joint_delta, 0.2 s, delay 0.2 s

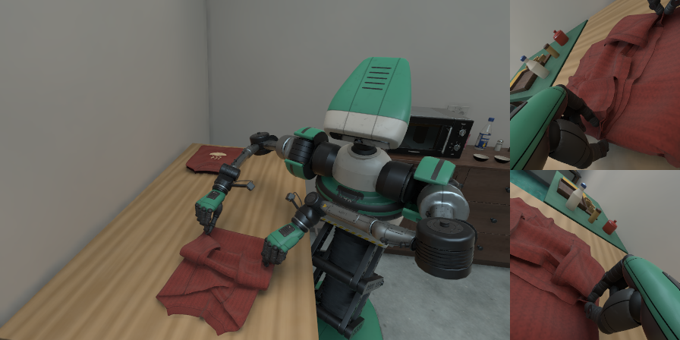R joints 129 115 -125 136 60 -34 18, 457 -330 853, 33 9 -94, 91 23 34, 0, tips 16 40 123, 17 54 124, 6 45 63, -10 43 56, -22 41 51. L joints 108 17 -104 126 40 -81 98, 406 -93 836, 14 -5 -99, -93 34 -15, 11, tips 15 -29 125, 15 -66 126, 7 -43 74, -9 -40 66, -21 -39 60. Torso joints 162. Base. Camera 939 264 1434, -70 -58 -42, -66 75 4

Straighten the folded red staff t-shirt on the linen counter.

R500501502501502498499500t500506498i500495498m500500501r500500500l500500500 L509501517480563515469501t500500500i500501500m500500500r500500499l499499499 B500500500
